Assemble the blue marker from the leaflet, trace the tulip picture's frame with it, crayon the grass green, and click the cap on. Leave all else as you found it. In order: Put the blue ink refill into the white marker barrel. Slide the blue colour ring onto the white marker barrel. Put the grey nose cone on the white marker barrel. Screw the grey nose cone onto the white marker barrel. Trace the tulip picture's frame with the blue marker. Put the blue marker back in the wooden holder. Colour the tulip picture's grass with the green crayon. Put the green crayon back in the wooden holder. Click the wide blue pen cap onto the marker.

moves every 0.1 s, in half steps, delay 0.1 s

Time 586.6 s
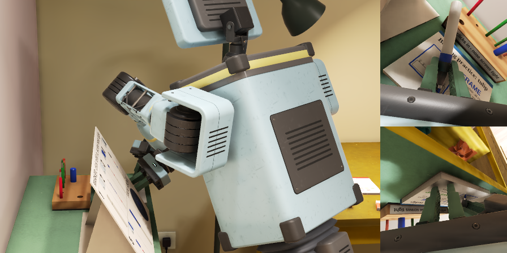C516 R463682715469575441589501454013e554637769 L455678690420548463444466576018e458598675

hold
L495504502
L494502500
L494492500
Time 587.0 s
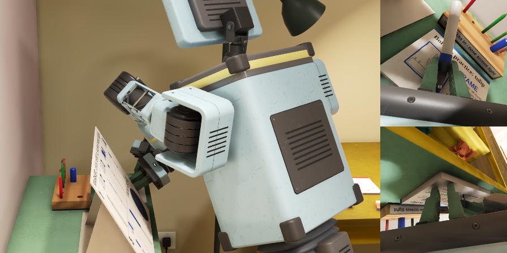C516 R463682715469575441589501454013e554637769 L455678691420548464445466577018e458598675

L496482500
hold
L499496502
hold
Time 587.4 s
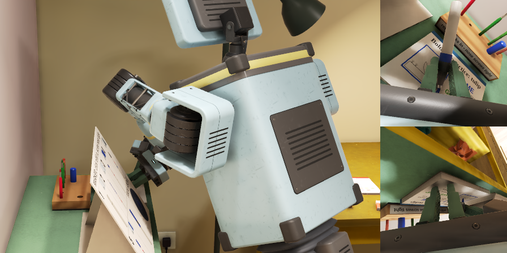C516 R463682715469575441589501454013e554637769 L454675691420548464445466577018e457596675

hold
L494492500507496503500
L486482498517490507500
L467476497533480513500
L449476497549470522500
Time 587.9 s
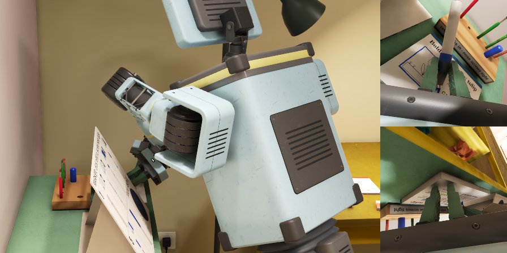C516 R463682715469575441589501454013e554637769 L452673691420548464443457570018e455593673

L440478493559464526500
L438480492560464527500
L437482490560464528500
L441482487562464529500
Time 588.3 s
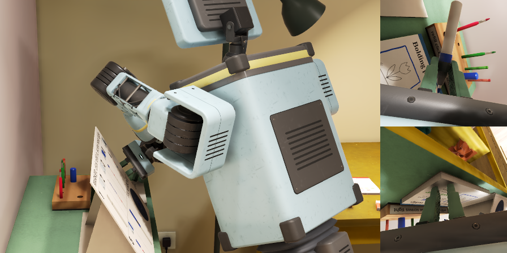C516 R463682715469575441589501454013e554637769 L440668689420548464442424529018e447588666

L446482485562464529500
L450482484562464529500
L455482484561464531500
L460480482563464532500e479484472
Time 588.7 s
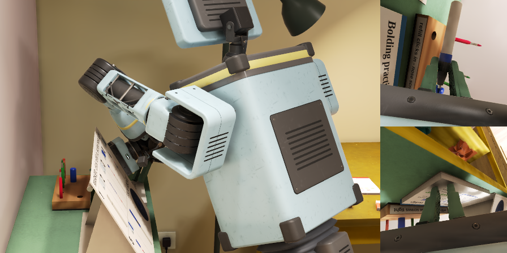C516 R463682715469575441589501454013e554637769 L429664686419546464460412476018e441586659

L466480482563464532500
L473478482563464530500
L478478480562462529500
L485478479561460531500
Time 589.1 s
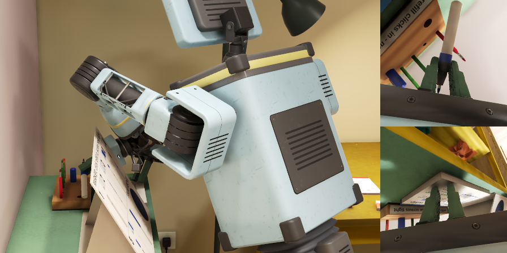C516 R463682715469575441589501454013e554637769 L422659681418545463492428431018e436583653

L491480479556456531500
L495482481550450531500e503490499
L499484482544444531500e510488508
L502484486540442529500e516486515
